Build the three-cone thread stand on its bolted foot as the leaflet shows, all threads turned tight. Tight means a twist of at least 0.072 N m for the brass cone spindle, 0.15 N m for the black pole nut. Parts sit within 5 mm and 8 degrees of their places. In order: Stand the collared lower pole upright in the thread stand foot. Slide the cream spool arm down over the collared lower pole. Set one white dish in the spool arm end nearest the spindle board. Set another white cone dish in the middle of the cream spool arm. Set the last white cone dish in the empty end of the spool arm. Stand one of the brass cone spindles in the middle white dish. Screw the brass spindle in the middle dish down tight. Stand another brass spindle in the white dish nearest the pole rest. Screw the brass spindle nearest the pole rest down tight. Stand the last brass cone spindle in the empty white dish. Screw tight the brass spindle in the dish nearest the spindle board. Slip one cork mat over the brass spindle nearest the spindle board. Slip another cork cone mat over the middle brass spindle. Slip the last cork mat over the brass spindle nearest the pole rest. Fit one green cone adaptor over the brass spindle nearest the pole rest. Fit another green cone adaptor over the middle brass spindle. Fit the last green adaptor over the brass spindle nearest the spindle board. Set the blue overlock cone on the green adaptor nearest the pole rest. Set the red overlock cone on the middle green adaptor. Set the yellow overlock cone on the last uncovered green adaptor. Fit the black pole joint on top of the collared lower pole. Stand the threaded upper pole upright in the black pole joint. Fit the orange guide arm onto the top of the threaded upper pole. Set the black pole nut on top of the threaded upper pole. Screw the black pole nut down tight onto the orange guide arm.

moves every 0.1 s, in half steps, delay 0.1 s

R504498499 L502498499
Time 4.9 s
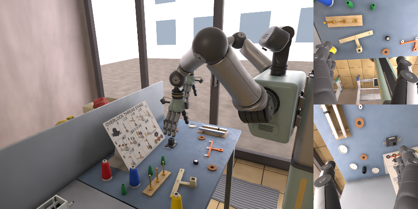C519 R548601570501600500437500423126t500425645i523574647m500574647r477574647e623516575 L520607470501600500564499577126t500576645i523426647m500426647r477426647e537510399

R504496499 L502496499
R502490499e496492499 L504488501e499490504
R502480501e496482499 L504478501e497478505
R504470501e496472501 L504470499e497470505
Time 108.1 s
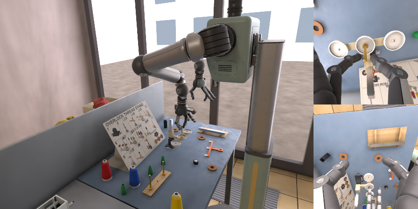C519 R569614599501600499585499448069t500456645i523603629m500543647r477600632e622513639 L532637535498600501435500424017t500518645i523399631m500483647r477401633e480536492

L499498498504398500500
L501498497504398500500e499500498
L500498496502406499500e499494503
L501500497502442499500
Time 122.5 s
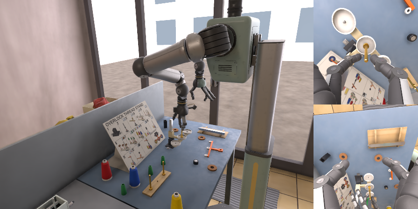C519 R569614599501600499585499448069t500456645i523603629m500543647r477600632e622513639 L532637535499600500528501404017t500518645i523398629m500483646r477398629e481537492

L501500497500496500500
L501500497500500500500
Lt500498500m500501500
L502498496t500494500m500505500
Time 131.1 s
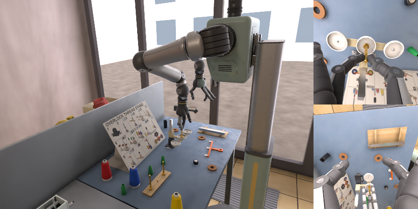C519 R569614599501600499585499448069t500456645i523603629m500543647r477600632e622513639 L532638535498600501445500417002t500511645i523409639m500492646r477408638e481530496

L501498497497604499500i500501500r500506504
L501498497497604499500r500506503e507468519
L501498497498604501500
L502496499498606501500
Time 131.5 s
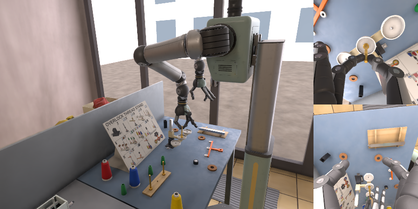C519 R569614599501600499585499448069t500456645i523603629m500543647r477600632e622513639 L532638535498600501402498480002t500511645i523415642m500492646r477416642e482523501

L503496498498598501500r500503501e511468521
L501498497498560501500r500503501
L501498497500522500500
hold
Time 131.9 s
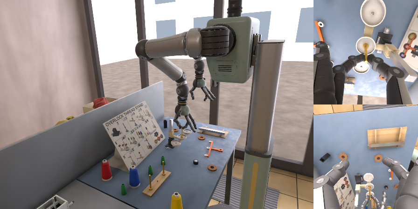C519 R569614599501600499585499448069t500456645i523603629m500543647r477600632e622513639 L532638535498600500410498544002t500511645i523416643m500492646r477421644e484518505

hold
Lt500490496i500495497m500515493
Lt500496499i500498499m500506498
Lt500501500i500501500m500499500
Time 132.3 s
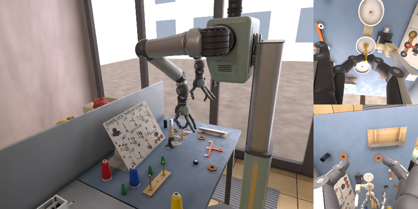C519 R569614599501600500585499448069t500456645i523603629m500543647r477600632e622513639 L532638535498600501411498545002t500512645i523416643m500492646r477422645e484518505

L501498497500494500500i500502501
L501498497500462500500
L501498497503426501500t500501499i500502502m500500499e492520486
L501498497503410501500t500503500i500498499m500497500r500495498
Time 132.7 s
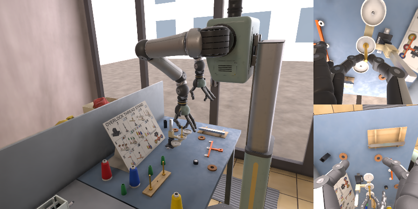C519 R569614599501600499585499448069t500456645i523603629m500543647r477600632e622513639 L532637535498600500406498534006t500513645i523417643m500490647r477422645e484519504

L501504497502414499500t500507500i500492495m500492500r500490495
L500528496502446499500t500508500i500489492m500493500r500486492
L500554496t500504500i500486490r500487492e509540499
L498560497500498500500t500501500r500487491
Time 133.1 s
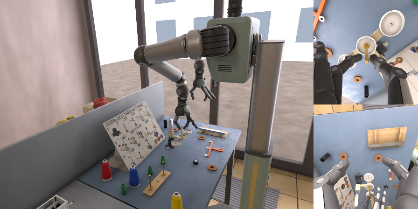C519 R569614599501600499585499448069t500456645i523603629m500543647r477600632e622513639 L532640535498600501402498478016t500518645i523412640m500484647r477413641e482526500

L499548498r500490493
L501532497i500496496r500493494
L501518497i500496496
L501506497r500499499
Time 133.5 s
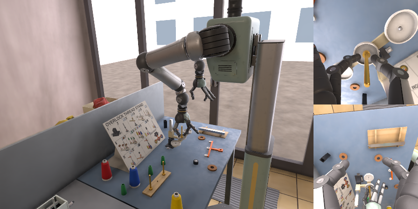C519 R569614599501600499585499448069t500456645i523603629m500543647r477600632e622513639 L532651535498600501403499477020t500520645i523402634m500482646r477399631e485533501

Li500493493r500496496
Lr500496496
hold
L501500497t500498500i500496496m500501500
L500500496t500495500m500504500
L499500494
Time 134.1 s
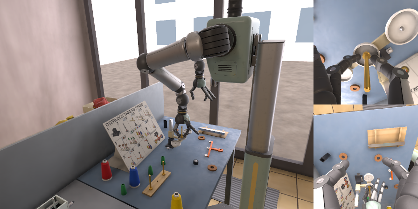C519 R569614599501600499585499448069t500456645i523603629m500543647r477600632e622513639 L532652535498600501403499477019t500519645i523401632m500483646r477402633e485534501

L501500494t500499500m500504500
Lt500499500m500501500
Lt500490496i500497497m500515494r500497498
Lt500481491i500500499m500527486r500501500
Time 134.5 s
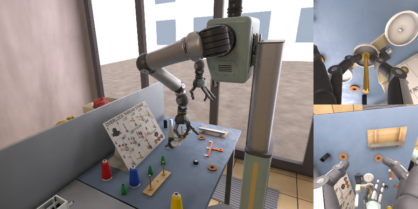C519 R569614599501600499585499448069t500456645i523603629m500543647r477600632e622513639 L532652535498600501403499477014t500517645i523402633m500485647r477402633e485534500

Lt500475487i500503502m500534479r500504503
Lt500479490i500504503m500527485r500506505
Lt500483492i500503502m500525486r500507505
L500504496500504500500t500482491m500526485r500507505
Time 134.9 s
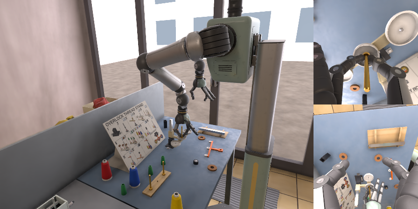C519 R569614599501600499585499448069t500456645i523603629m500543647r477600632e622513639 L532651535498600501403499477004t500512643i523408638m500490644r477404635e484533500

L500504496500518500500m500527485e499508494
L500504496500530500500t500481491i500498499m500528484r500505503e499514491
L500504496498534501500t500480490m500529483r500505503
L500504496498536501500i500498499m500530482
